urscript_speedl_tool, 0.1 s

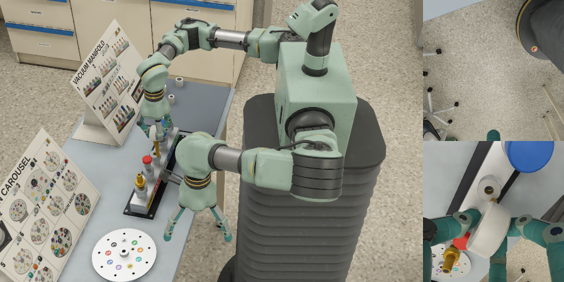R -166 1163 1277, 0 100 -7, 97 -1 -22, 17, tips 0 -22 146, 9 11 142, -7 11 142. L -24 1028 818, 0 100 0, 0 0 100, 142, tips 0 82 147, 71 -41 147, -71 -41 147. Base. Camera 2190, 1 68 73, 100 -1 0

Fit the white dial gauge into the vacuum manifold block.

speedl(in_tool([-0.004, -0.001, -0.001, 0.00, 0.00, 0.00]), a=5) # right
rq_move(251) # right
set_thumb([0.000, 0.000, 0.000]) # right
set_index([0.000, 0.000, 0.000]) # right
set_middle([0.000, 0.000, 0.000]) # right
speedl(in_tool([0.000, 0.000, 0.000, 0.00, 0.00, 0.00]), a=5) # left
rq_move(0) # left
set_thumb([0.000, 0.000, 0.000]) # left
set_index([0.000, 0.000, 0.000]) # left
set_middle([0.000, 0.000, 0.000]) # left
set_base([0.000, 0.000, 0.00])
